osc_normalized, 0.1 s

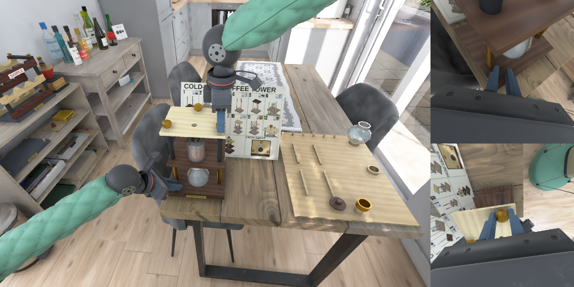R 631 -68 291, 0 0 -100, -100 10 0, 27. L 623 86 43, 41 -59 -70, -82 -57 0, 16. Base. Camera 143 -6 647, 75 -7 -66, -9 -100 0

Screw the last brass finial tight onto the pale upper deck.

[0.000, 0.000, 0.000, -0.004, 0.001, -0.004, 0.62, 0.002, -0.002, -0.001, 0.000, 0.000, 0.000, 0.71, 0.000, 0.000, 0.000]
